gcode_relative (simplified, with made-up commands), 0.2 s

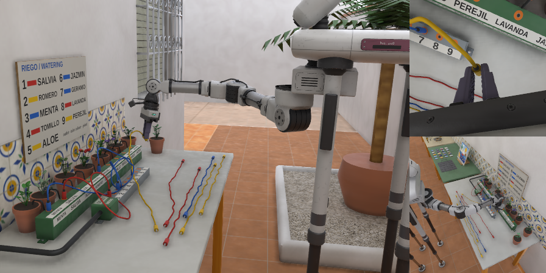R 892 -143 169, 13 13 -98, 70 -71 0, 12. Base. Camera 89 1435 592, 31 -92 -23, -95 -32 2

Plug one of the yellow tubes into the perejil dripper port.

G91 G1 X18.9 Y17.4 Z0.3 A4.3 B-4.4 C-5.2 S0.0
